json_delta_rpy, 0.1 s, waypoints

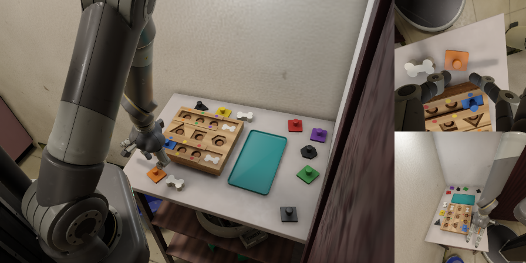R 244 331 77, -5 10 -99, -44 89 11, 33, tips 0 -29 175, 30 123 159, 0 27 178, -30 123 159. Base. Camera 234 -392 914, 16 67 -72, 93 -36 -12

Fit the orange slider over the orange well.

{"arm": {"position": {"x": -6.8, "y": -7.2, "z": -13.6}, "rotation": {"roll": 0.0, "pitch": 0.0, "yaw": -1.5}, "grip": 0.21, "thumb": {"thumb_x": 0.0, "thumb_y": -0.2, "thumb_z": -0.1}, "index": {"index_x": 0.0, "index_y": 2.1, "index_z": -1.9}, "middle": {"middle_x": 0.0, "middle_y": -0.5, "middle_z": -0.1}, "ring": {"ring_x": 0.0, "ring_y": 0.5, "ring_z": -0.4}}, "base": {"forward": -0.6, "left": 0.0, "turn_left": 0.0}}
